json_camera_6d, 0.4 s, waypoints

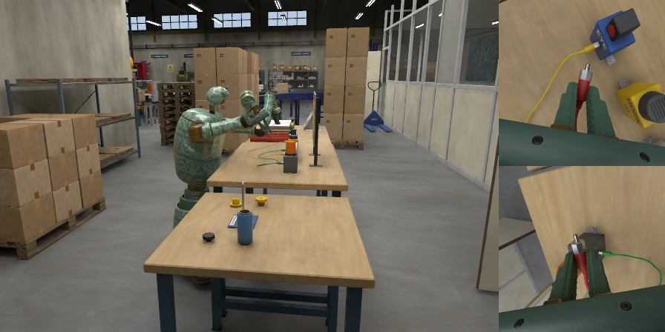R 102 -186 2030, 54 82 18, -84 51 18, 13. L 210 -328 2812, 30 81 50, 70 16 -70, 13. Base. Camera 1406, -1 -97 -23
{"right": {"position": [0.102, -0.186, 2.030], "rotation": [-0.052, 0.250, -0.967, -0.842, 0.509, 0.178], "gripper": 0.013}, "left": {"position": [0.210, -0.328, 2.812], "rotation": [0.649, -0.558, 0.518, 0.697, 0.164, -0.698], "gripper": 0.013}, "base": [0.000, 0.000, 0.000]}

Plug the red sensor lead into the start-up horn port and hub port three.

{"right": {"position": [0.102, -0.185, 2.029], "rotation": [-0.053, 0.251, -0.967, -0.842, 0.510, 0.178], "gripper": 0.000}, "left": {"position": [0.210, -0.328, 2.812], "rotation": [0.649, -0.558, 0.517, 0.697, 0.164, -0.698], "gripper": 0.000}, "base": [0.000, 0.000, 0.000]}
